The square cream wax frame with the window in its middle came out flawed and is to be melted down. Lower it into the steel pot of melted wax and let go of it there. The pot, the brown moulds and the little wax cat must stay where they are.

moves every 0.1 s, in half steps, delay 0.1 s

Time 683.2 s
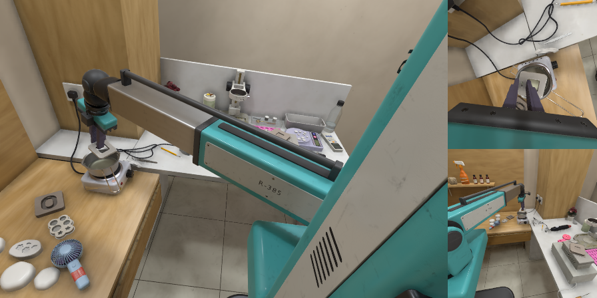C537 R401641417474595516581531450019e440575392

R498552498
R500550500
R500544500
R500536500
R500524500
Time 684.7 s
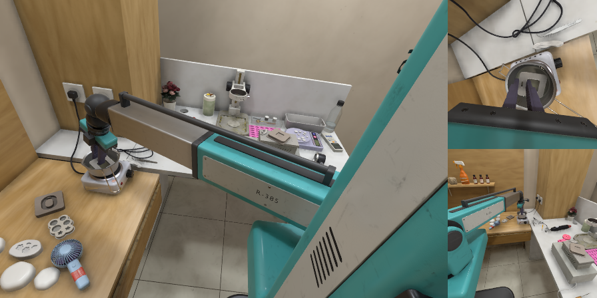C537 R400658416474595516581531450025e440589391

hold
R500498500
R502486498
R505470497
R509448495
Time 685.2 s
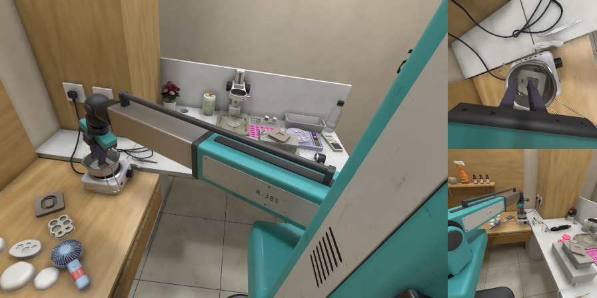C537 R400657416474595516581531450027e440588391

R513430494500500500540
R516414490500500500540
R520408487500500500540
R523404485500500500540
R523408485500500500540
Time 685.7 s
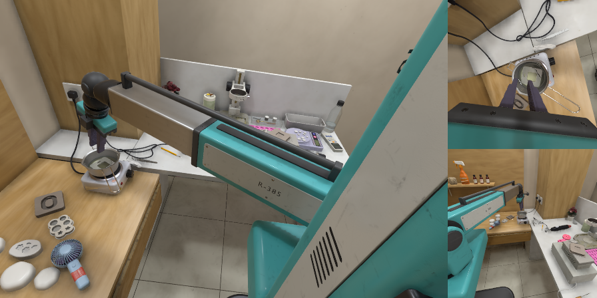C537 R403638413473595516581531450027e443572389

R518428489500500500538
R513452492
R507478497
R502492500
hold
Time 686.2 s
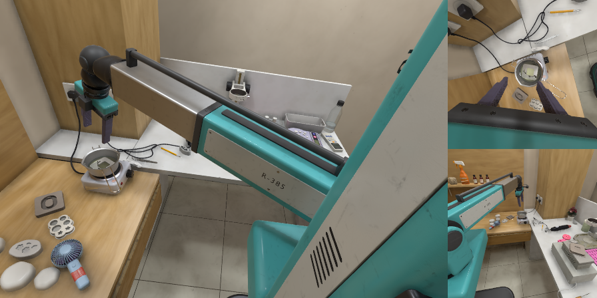C537 R408621411473595517581531450080e448558386

hold
hold
hold
hold
hold
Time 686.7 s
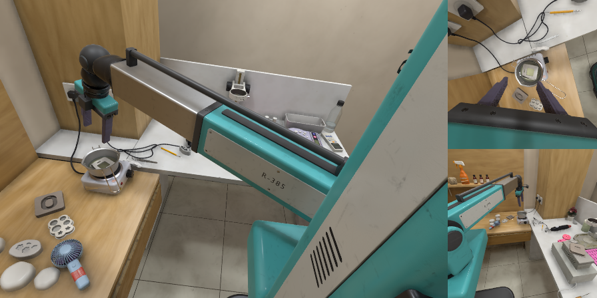C537 R408621411473595516581531450080e447558386

hold
hold
hold
hold
hold
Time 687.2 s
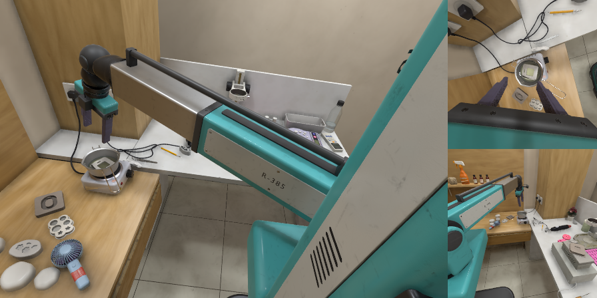C537 R408621411473595516581531450080e447558386

hold
hold
hold
hold
hold
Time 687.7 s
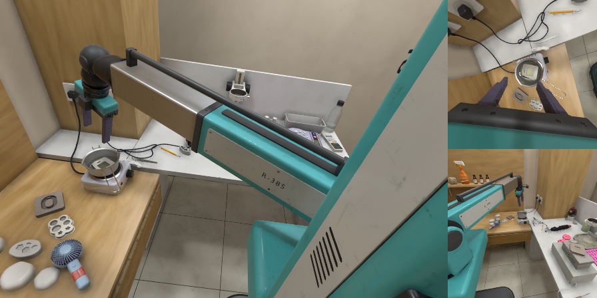C537 R408621411473595516581531450080e447558386

done
